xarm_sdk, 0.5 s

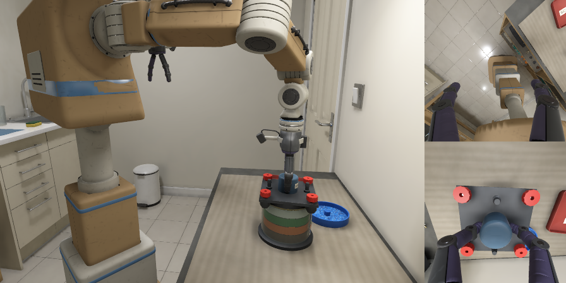R 340 -501 171, 0 1 -100, 83 56 1, 43, tips 0 -29 145, 0 30 146. L 327 117 444, 0 0 -100, 0 -100 0, 126, tips 0 75 146, 0 -74 147. Base. Camera -256 -869 467, 64 72 -25, 75 -67 -2
right.set_servo_cartesian([339.7, -501.4, 171.5, 179.5, -0.5, 124.1])
right.set_gripper_position(290)
right.move_thumb(0.0, -29.4, 145.2)
right.move_index(0.0, 30.2, 146.3)
left.set_servo_cartesian([327.0, 116.6, 443.7, -179.9, 0.2, 0.0])
left.set_gripper_position(850)
left.move_thumb(0.0, 74.6, 146.0)
left.move_index(0.0, -74.0, 146.6)
base.move(0.0, 0.0, 0.0)

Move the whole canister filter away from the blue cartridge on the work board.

right.set_servo_cartesian([339.8, -501.0, 169.8, 179.9, -0.2, 124.1])
right.set_gripper_position(323)
right.move_thumb(0.0, -33.1, 145.2)
right.move_index(0.0, 33.7, 146.3)
left.set_servo_cartesian([326.0, 117.6, 443.8, -180.0, 0.2, 0.0])
